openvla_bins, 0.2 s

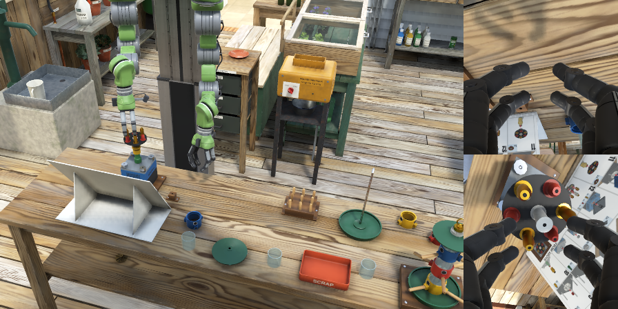R -414 -102 1826, 2 90 43, 24 41 -88, 53, tips 18 -33 146, 18 36 146, -18 35 147, -18 -35 146. L -134 47 1941, -13 91 40, 86 31 -41, 24, tips 18 20 147, 18 -20 146, -18 -20 146, -18 20 147. Base. Camera 1270, 1 -81 -58

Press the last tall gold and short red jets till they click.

127 126 127 121 129 126 124 128 127 128 128 128 128 128 128 128 128 128 128 128 128 128 128 128 128 48 128 128 128 128 128 128 128 128 128 128 128 128 128 128 128
